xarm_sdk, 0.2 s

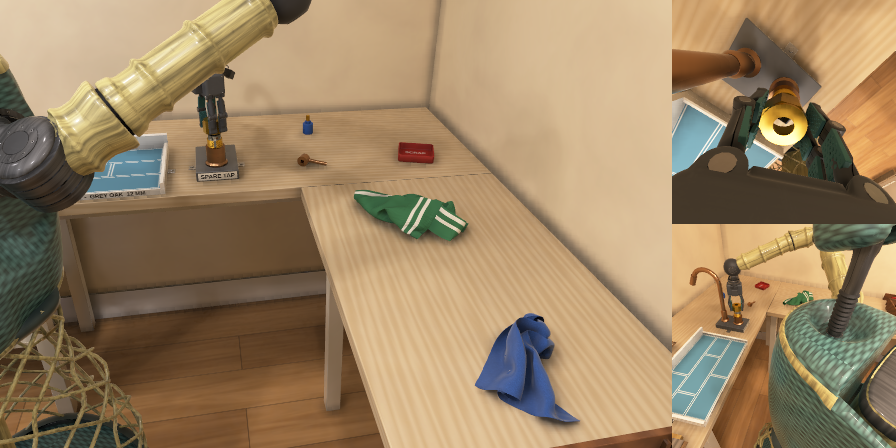R 718 -94 1011, -1 0 -100, -52 -85 0, 50. Base. Camera -522 -1013 1604, 79 34 -52, 41 -91 3
arm.set_servo_cartesian([718.1, -94.0, 1011.0, 179.8, 0.2, -31.3])
arm.set_gripper_position(382)
base.move(0.0, 0.0, 0.0)

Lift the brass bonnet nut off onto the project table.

arm.set_servo_cartesian([718.3, -94.3, 1034.8, 179.7, 0.3, -31.4])
arm.set_gripper_position(308)
base.move(0.2, 0.0, 0.0)
